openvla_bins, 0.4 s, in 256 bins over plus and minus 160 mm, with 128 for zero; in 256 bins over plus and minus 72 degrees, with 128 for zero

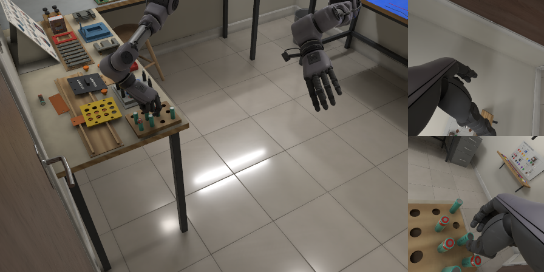R -204 -95 1400, 3 73 69, 97 15 -20, 25, tips 15 27 124, 22 67 125, 5 67 125, -11 40 66, -27 38 59. L 332 -99 1044, 40 90 17, 33 -32 89, 96, tips 15 12 123, 26 -105 124, 5 -106 125, -16 -106 122, -40 -102 103. Base. Camera 1778, -2 -73 -69

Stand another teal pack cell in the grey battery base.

129 142 141 128 128 128 73 128 128 128 128 128 128 128 128 128 128 128 128 128 128 128 128 128 128 128 128 128 255 128 128 128 128 128 128 128 128 128 128 128 128 128 128 128 128 128 128
